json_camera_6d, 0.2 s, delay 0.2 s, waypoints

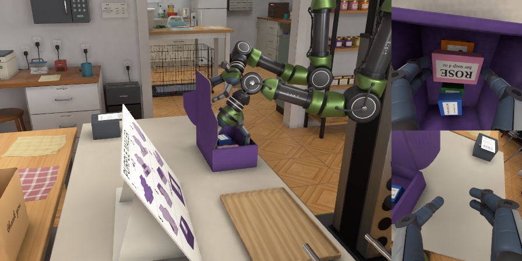R 63 -145 1451, -74 67 -1, -50 -54 68, 44, tips 0 -32 146, 12 30 147, -12 30 147. L 118 61 1226, 1 93 36, -97 9 -22, 84, tips 0 51 145, 12 -51 147, -12 -51 147. Base. Camera 545, -1 -93 -36
{"right": {"position": [0.063, -0.145, 1.451], "rotation": [-0.446, -0.507, -0.738, -0.502, -0.541, 0.675], "gripper": 0.044, "thumb": [0.000, -0.032, 0.146], "index": [0.012, 0.030, 0.147], "middle": [-0.012, 0.030, 0.147]}, "left": {"position": [0.118, 0.061, 1.226], "rotation": [0.234, 0.345, -0.909, -0.972, 0.090, -0.216], "gripper": 0.084, "thumb": [0.000, 0.051, 0.145], "index": [0.012, -0.051, 0.147], "middle": [-0.012, -0.051, 0.147]}, "base": [0.000, 0.000, 0.000]}

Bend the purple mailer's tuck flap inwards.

{"right": {"position": [0.063, -0.151, 1.449], "rotation": [-0.454, -0.505, -0.734, -0.498, -0.539, 0.679], "gripper": 0.044, "thumb": [0.000, -0.031, 0.146], "index": [0.012, 0.029, 0.147], "middle": [-0.012, 0.029, 0.147]}, "left": {"position": [0.117, 0.056, 1.224], "rotation": [0.234, 0.345, -0.909, -0.972, 0.090, -0.216], "gripper": 0.086, "thumb": [0.000, 0.052, 0.145], "index": [0.012, -0.051, 0.147], "middle": [-0.012, -0.051, 0.146]}, "base": [0.000, 0.000, -0.001]}
